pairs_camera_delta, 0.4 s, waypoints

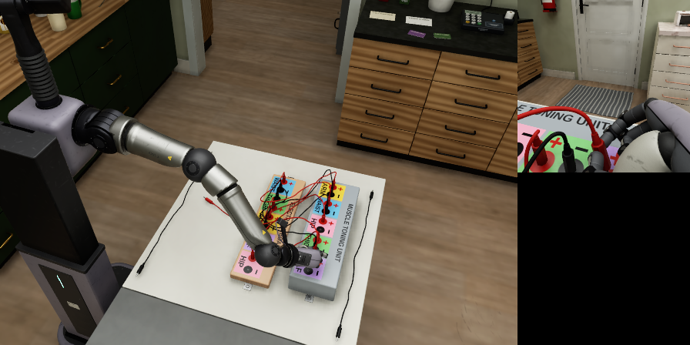R 166 229 1316, 28 0 96, 92 28 -27, 2, tips 16 28 90, 15 47 91, 6 38 52, -8 37 46. Base. Camera 1185, 1 -72 -69

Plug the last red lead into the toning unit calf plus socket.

position x=+0 y=+2 z=+0 rotation rx=-0.4 ry=+0.2 rz=+0.1 grip=-1 thumb thumb_x=+0 thumb_y=+10 thumb_z=-5 index index_x=+3 index_y=-11 index_z=-7 middle middle_x=+0 middle_y=+0 middle_z=+1 ring ring_x=+0 ring_y=+0 ring_z=+0 | base forward=+0 left=+0 turn_left=+0.0
